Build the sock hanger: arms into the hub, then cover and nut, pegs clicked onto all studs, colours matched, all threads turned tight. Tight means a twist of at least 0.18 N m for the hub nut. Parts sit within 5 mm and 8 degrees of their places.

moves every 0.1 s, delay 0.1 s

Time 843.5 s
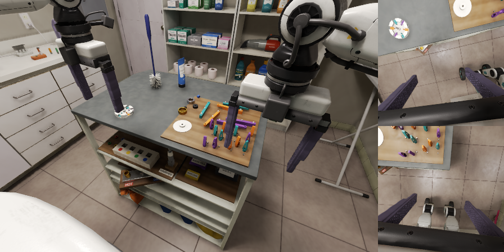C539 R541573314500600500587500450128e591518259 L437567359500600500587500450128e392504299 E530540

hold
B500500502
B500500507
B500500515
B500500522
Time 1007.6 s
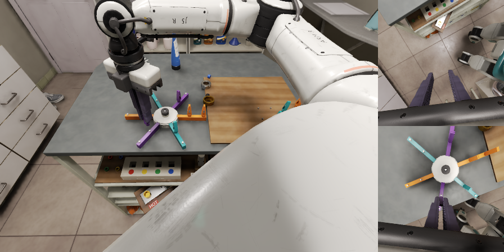C549 R470591336500600500586500448010e544529346 L420569256500600500594500467040e384521192 E458550

hold
R500505499
R500511499
R500513499
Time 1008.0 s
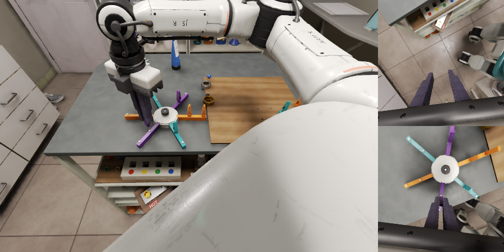C549 R470592336500600500586500448010e544530346 L420569256500600500594500467040e384521192 E458550

R500512500
R500512500
R500513500
R500516500
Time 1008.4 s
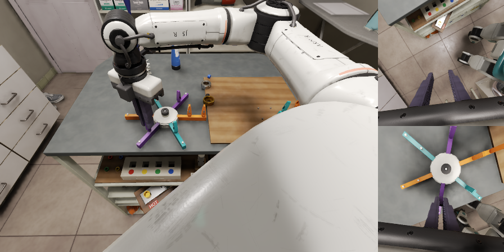C549 R470598336500600500586500448010e544532346 L420569256500600500594500467040e384521192 E458550

R500522500
R501523500
R501519500
hold
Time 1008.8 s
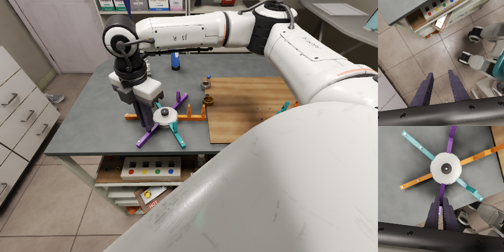C549 R470599336500600501586501448010e544533347 L420569256500600500594500467040e383521193 E458550

hold
R501509500
R501502500499500499514
R501500500
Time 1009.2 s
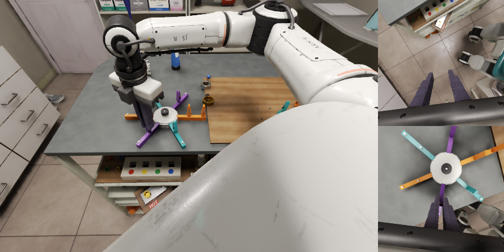C549 R470599336500600501586501448010e544533347 L420569256500600500594500467040e384521193 E458550

R501500500500500500500
hold
R500499500
R500490500
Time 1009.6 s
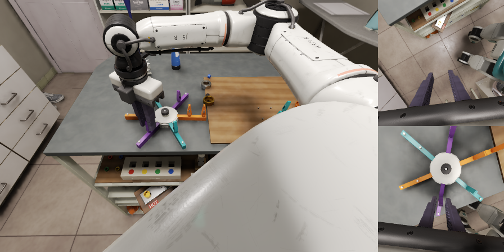C549 R470599336500600500586500448024e545533346 L420569256500600500594500467040e384521192 E458550

R501479500500500500503
R509472501500502500500
R519471502500504500500
R534482504500507500500e534490500
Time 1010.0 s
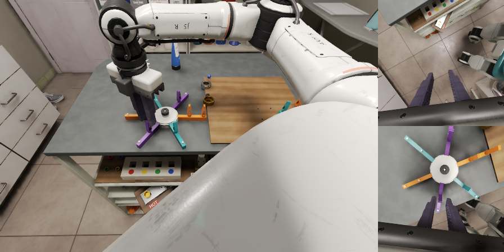C549 R472591336500600500585500447027e546530346 L420569256500600500594500467040e384521192 E458550

R546494506500509500500
R552501506500510500500
R552503505499510499500
R551502506499510499500
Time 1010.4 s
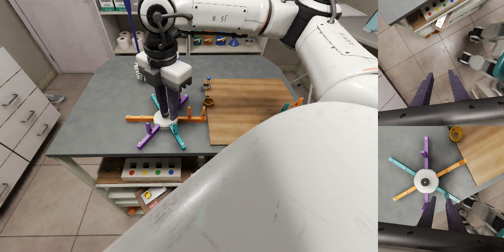C549 R490589338499600501578501437027e565530345 L420571256500600500594500467040e384522192 E458550

R551502506500510499500
R551501506500510499500
R551501506500511499500
R551502506500511500500e546507468
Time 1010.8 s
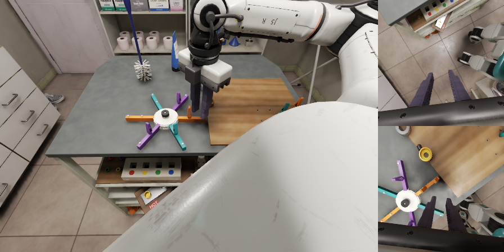C549 R513589340500600500567501426027e588531336 L420571256501600500594500467040e384522192 E458550

R551502506499510500500
R552501506499510499500
R552501507500510499500
R551502506500510499500e530506461 Le500500500
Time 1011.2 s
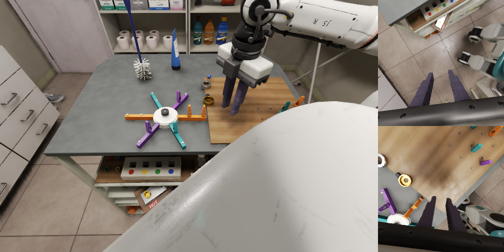C549 R536588343499600500554500416027e607532321 L420569256500600500594500467040e384521192 E458550

R551501506500510499500
R551501507500510499500
R551502506500510499500
R548505505500510499500
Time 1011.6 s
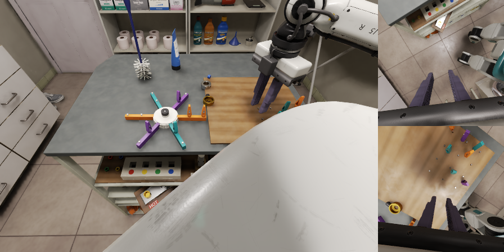C549 R559589346500600500540500408027e620534303 L420569256500600500594500467040e384521192 E458550

R543510505500509499500
R527518504e506504481
R512524502500502500500e502505492
R503524501
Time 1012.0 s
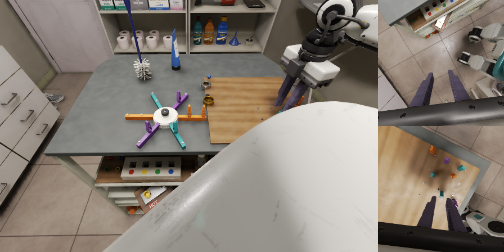C549 R577594348500600500529500404027e624535290 L420570256500600500594500467040e384521192 E458550

R501520500
R499511500
hold
hold
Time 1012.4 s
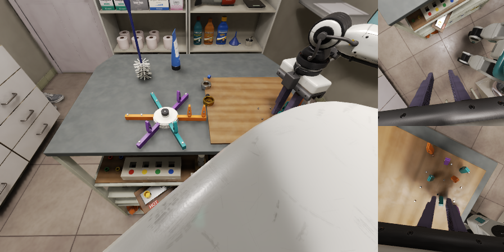C549 R578602348500600499528500404027e625534290 L420569256500600500594500467040e384521192 E458550

hold
R500500500501500500473
hold
hold
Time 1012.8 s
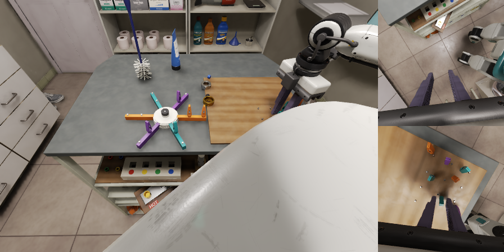C549 R578602348500600500528500404027e625534289 L420570256500600500594500467040e384521192 E458550

hold
hold
hold
R500495500499501500500
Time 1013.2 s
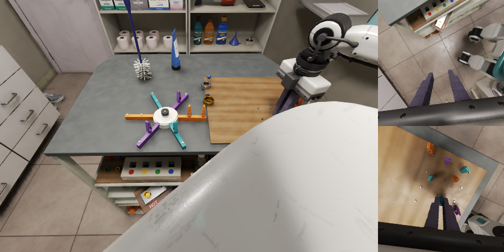C549 R577602348500600501528501404010e625534289 L420570256500600500594500467040e384521192 E458550

R500487500499502500500
R488485497500508500500
R466489490500516500500
R452493485500521499500
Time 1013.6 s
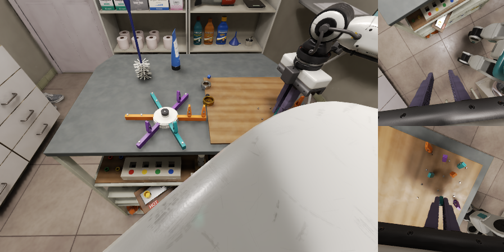C549 R573597347500600500519500402010e624534290 L420570256500600500594500467040e384521192 E458550

R450496485500522500500e487501531
R452497485500523501500e484504533
R452497486500524501500
R452497486500524501500
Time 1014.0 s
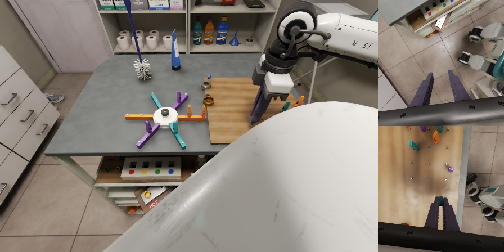C549 R551595340501600501485501401010e619534304 L420570256500600500594500467040e384521192 E458550

R452497485499524501500
R452497485500524501500
R452497486500524501500
R452497485500524501500
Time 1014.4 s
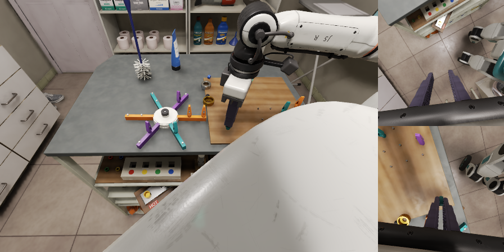C549 R530594334501600501451501413010e606532322 L420570256500600500594500467040e384521192 E458550

R452497485500524500500
R452497486500524500500
R452497486500523501500e449494525
R459497488500520501500e457493518
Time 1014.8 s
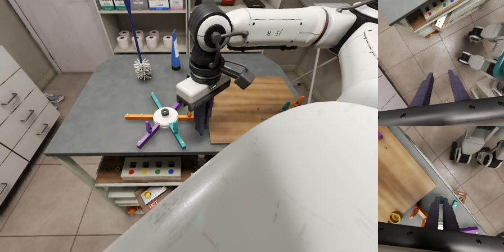C549 R509593327501600500423501436010e585531338 L420570256500600500594500467040e384521192 E458550

R470497491500515501500e469496511
R482499495500510501500e481497505
R493500498
hold
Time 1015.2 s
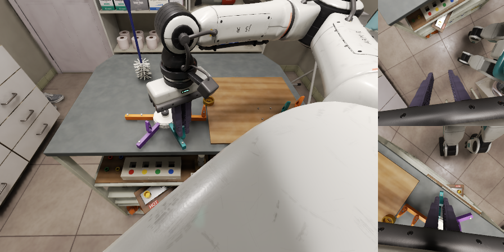C549 R497591324500600500412501452010e570528344 L420569256500600500594500467040e384520192 E458550

hold
hold
R500506501
R501512501
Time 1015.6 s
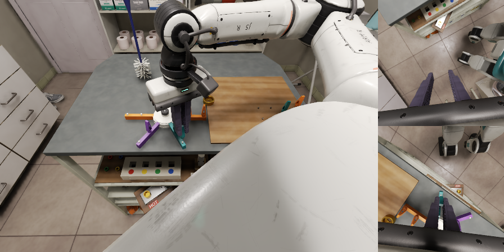C549 R497591324500600500412500452010e569527344 L420569256500600500594500467040e384520192 E458550

R501513500
R500511500
R500511500
R500513500
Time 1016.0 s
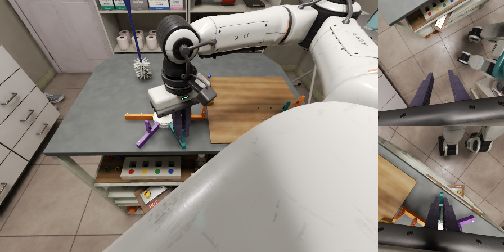C549 R497597324500600500412500452010e570530344 L420569256500600500594500467040e384520192 E458550

R500514500
R501516500
R501516500
hold
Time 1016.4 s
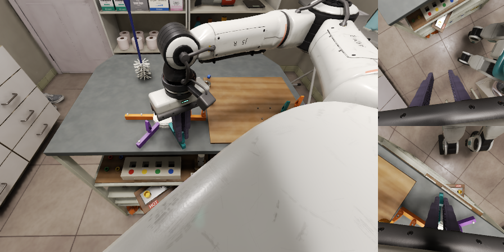C549 R497599325500600501412500452010e569531345 L420569256500600500594500467040e384521193 E458550

hold
hold
R501508501
R501501501499500500514
